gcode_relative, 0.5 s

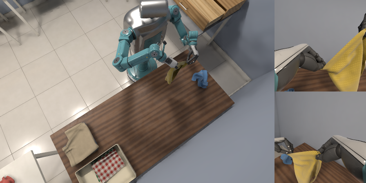R 520 -109 509, 7 47 -88, 97 18 18, 0, tips 14 43 124, 22 50 126, 6 49 126. L 527 56 392, 29 -75 -60, -94 -10 -33, 0, tips 12 -42 124, 21 -45 124, 3 -52 126. Base. Camera 783 -613 1487, -24 16 -96, 55 83 0

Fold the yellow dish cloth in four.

T1 G91 G1 X-2.0 Y0.2 Z15.3 A-7.4 B-1.3 C-1.0 S0.0
T2 G91 G1 X-7.3 Y-36.5 Z-24.4 A-17.1 B2.3 C-2.4 S0.0
